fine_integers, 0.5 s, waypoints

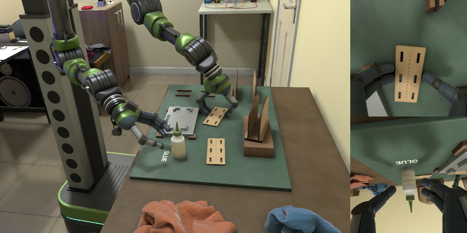R 491 -485 79, 82 7 -57, -8 100 1, 52, tips 0 -35 145, 12 34 146, -12 34 146. L 614 -218 17, 0 0 -100, 98 -20 0, 53, tips 0 35 133, 12 -35 135, -12 -35 135. Base. Camera 737 -1186 561, -24 84 -49, 97 25 -5
49146,-48462,7855,-846,21786,513,5150,0,-3492,14550,1152,3368,14646,-1151,3368,14646,61416,-21842,1656,24339,19848,77,5319,0,3549,13329,1151,-3479,13467,-1152,-3481,13461,0,0,0

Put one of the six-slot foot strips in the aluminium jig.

49170,-48481,7848,-754,21786,460,5171,0,-3488,14497,1151,3546,14687,-1151,3546,14687,61288,-21807,1284,24378,19870,36,3767,0,2738,12980,1152,-2553,13106,-1151,-2554,13099,-1,-27,1
